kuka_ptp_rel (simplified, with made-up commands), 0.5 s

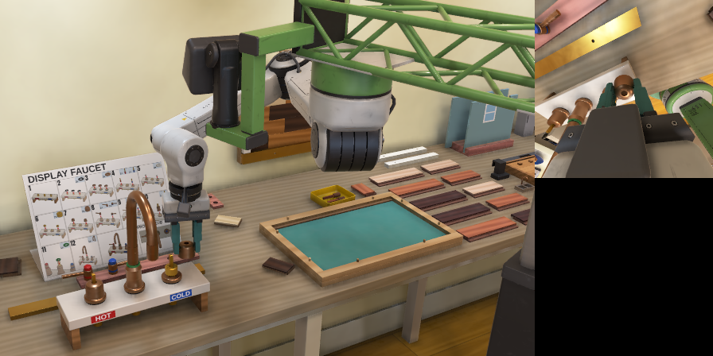R joints 40 94 -108 122 -96 72 -65, 654 102 923, 0 1 -100, -55 -84 -1, 34. Torso joints 435. Base. Camera -320 948 1670, 60 -68 -41, -74 -67 3

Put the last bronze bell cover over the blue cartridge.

PTP_REL {A1 -8.09, A2 1.34, A3 3.49, A4 -0.67, A5 3.25, A6 2.22, A7 6.87}
GRIP(0.0)
